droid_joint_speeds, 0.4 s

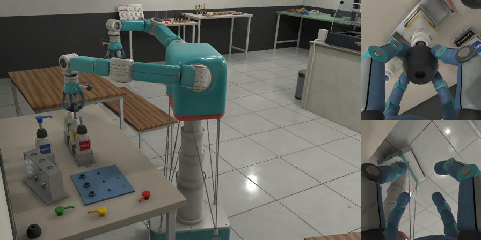R joints 84 94 -69 108 -72 94 13, 399 -423 297, -1 0 -100, -93 -36 1, 49, tips 0 -31 123, 31 0 123, 0 31 123, -31 0 123. L joints 97 31 -85 57 -77 87 157, 581 127 222, 1 1 -100, -37 93 0, 38, tips 0 26 123, 27 0 123, 0 -26 123, -25 0 123. Torso joints 442. Base. Camera 331 1715 825, -14 -91 -39, -99 14 2

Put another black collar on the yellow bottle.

[0.00, 0.00, 0.00, 0.00, 0.00, 0.00, 0.00, 0.61, 0.000, 0.000, 0.000, 0.000, 0.000, 0.000, 0.000, 0.000, 0.000, 0.000, 0.000, 0.000, -0.13, -0.04, -0.05, 0.02, -0.07, -0.14, 0.02, 0.82, 0.000, 0.000, 0.000, 0.000, 0.000, 0.000, 0.000, 0.002, 0.000, 0.000, 0.000, 0.000, 0.000, 0.000, 0.000, 0.000]
